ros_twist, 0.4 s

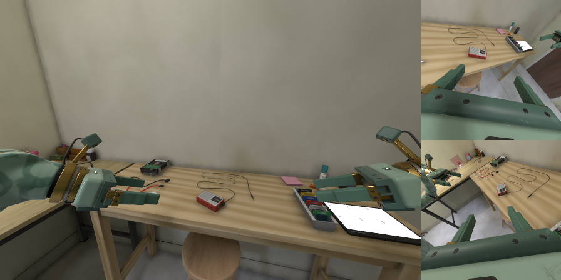R 606 -204 206, 36 82 -43, 87 -47 -16, 72. L 588 201 186, 59 -67 -46, -69 -71 16, 110. Camera 306 10 386, 96 11 -24, 11 -99 0

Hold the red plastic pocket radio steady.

right_twist: {linear: {x: 0.148, y: 0.167, z: -0.089}, angular: {x: -0.24, y: 0.01, z: -0.03}}
right_gripper: {position: 0.059}
left_twist: {linear: {x: 0.141, y: -0.093, z: -0.088}, angular: {x: 0.16, y: 0.12, z: 0.09}}
left_gripper: {position: 0.110}
